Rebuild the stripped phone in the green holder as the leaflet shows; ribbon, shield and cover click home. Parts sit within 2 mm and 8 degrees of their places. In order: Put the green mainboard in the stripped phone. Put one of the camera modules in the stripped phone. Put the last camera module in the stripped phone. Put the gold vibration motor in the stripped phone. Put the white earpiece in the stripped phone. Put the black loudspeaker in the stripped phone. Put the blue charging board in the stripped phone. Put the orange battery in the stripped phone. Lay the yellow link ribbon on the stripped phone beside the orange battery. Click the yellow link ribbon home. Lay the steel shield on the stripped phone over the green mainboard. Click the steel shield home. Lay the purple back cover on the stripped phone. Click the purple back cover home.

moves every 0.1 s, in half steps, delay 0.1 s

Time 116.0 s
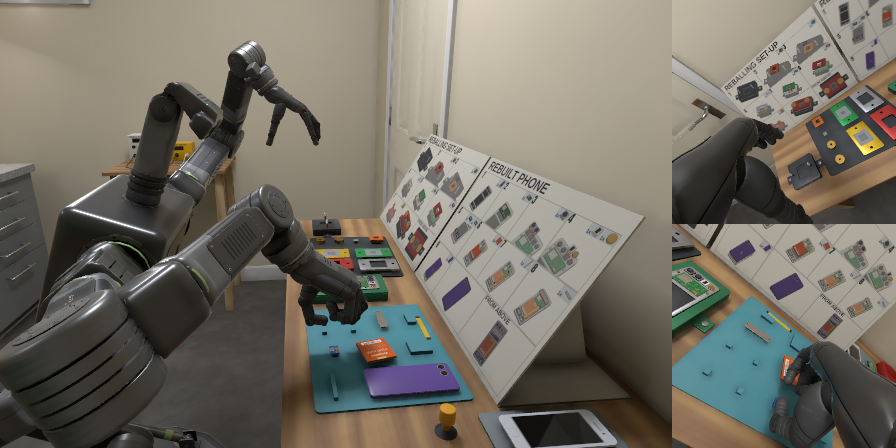C519 R501594398500600501599500512008t517530606i518563608m507544574r490540566l478539559e449556320 L474537529500600500401500488096t515512623i521394624m504394625r487393622l472396602e418540575

R501524493497500499500
hold
R498502501
hold
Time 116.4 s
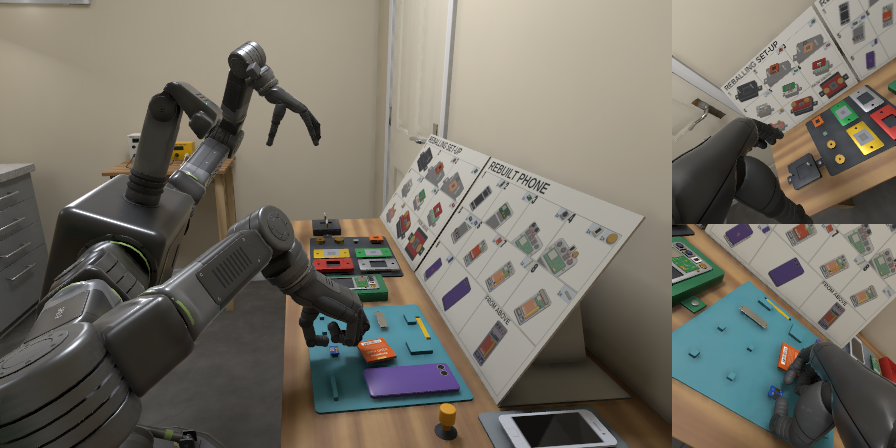C519 R501599395500600500599500512008t517530606i518563608m507544574r490540566l478539560e446560318 L474537529500600500401500487096t515512623i521394624m504394625r487393622l472396602e418541575

hold
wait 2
R499496503
hold
hold
